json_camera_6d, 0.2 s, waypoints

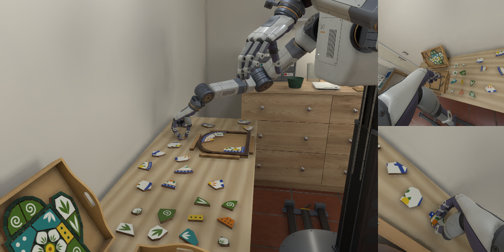R -32 39 1455, 3 94 33, -99 -3 16, 20, tips 14 28 124, 24 61 125, 7 66 125, -10 40 58, -21 39 53. L 182 -139 791, 3 94 33, 91 -16 39, 96, tips 15 12 123, 21 -106 124, 4 -106 125, -13 -107 122, -28 -104 102. Base. Camera 1338, -3 -94 -33
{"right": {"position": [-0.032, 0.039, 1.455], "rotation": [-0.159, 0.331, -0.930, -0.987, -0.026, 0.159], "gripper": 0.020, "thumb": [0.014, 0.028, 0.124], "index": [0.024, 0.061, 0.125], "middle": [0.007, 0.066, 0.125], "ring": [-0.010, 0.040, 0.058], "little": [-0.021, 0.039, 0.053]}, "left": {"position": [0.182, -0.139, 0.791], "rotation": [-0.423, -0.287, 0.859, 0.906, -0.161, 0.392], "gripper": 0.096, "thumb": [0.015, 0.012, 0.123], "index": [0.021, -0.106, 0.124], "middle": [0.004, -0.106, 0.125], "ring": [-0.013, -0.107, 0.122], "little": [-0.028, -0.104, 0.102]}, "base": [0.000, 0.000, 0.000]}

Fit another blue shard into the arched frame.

{"right": {"position": [-0.032, 0.025, 1.450], "rotation": [-0.158, 0.330, -0.931, -0.987, -0.026, 0.159], "gripper": 0.006, "thumb": [0.017, 0.044, 0.119], "index": [0.023, 0.055, 0.123], "middle": [0.006, 0.060, 0.123], "ring": [-0.010, 0.041, 0.057], "little": [-0.021, 0.040, 0.051]}, "left": {"position": [0.182, -0.139, 0.792], "rotation": [-0.423, -0.287, 0.859, 0.906, -0.162, 0.392], "gripper": 0.096, "thumb": [0.015, 0.012, 0.123], "index": [0.021, -0.106, 0.124], "middle": [0.004, -0.106, 0.125], "ring": [-0.013, -0.107, 0.122], "little": [-0.028, -0.104, 0.102]}, "base": [0.000, 0.000, 0.000]}
